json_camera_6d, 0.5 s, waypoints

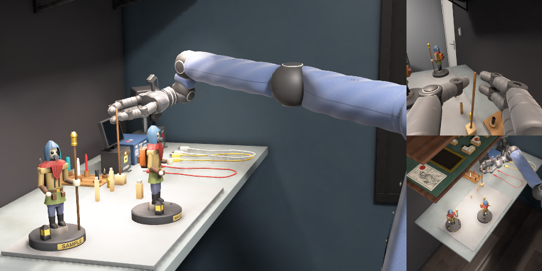R -248 -59 1951, -70 31 -64, -70 -10 71, 20, tips 0 -22 176, 15 21 178, -15 20 178. Base. Camera 548, -2 -98 -20
{"arm": {"position": [-0.248, -0.059, 1.951], "rotation": [-0.158, -0.943, -0.292, -0.696, -0.103, 0.711], "gripper": 0.020, "thumb": [0.000, -0.022, 0.176], "index": [0.015, 0.021, 0.178], "middle": [-0.015, 0.020, 0.178]}, "base": [0.000, 0.000, 0.000]}

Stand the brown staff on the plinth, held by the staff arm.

{"arm": {"position": [-0.248, -0.059, 1.950], "rotation": [-0.159, -0.943, -0.291, -0.696, -0.102, 0.710], "gripper": 0.009, "thumb": [0.000, -0.016, 0.177], "index": [0.015, 0.016, 0.178], "middle": [-0.015, 0.015, 0.178]}, "base": [0.000, 0.000, 0.000]}
